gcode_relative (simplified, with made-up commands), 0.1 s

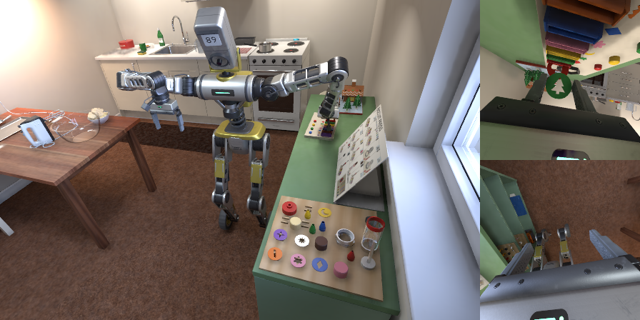R 373 -155 306, 0 0 -100, 0 -100 0, 110. L -254 492 84, -82 6 -57, -8 -100 0, 50. Base. Camera 1208 512 831, -74 -32 -59, -32 94 -10

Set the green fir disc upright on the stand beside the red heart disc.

T2 G91 G1 X0.1 Y1.1 Z-4.9 A0.0 B0.0 C0.0 S47.7
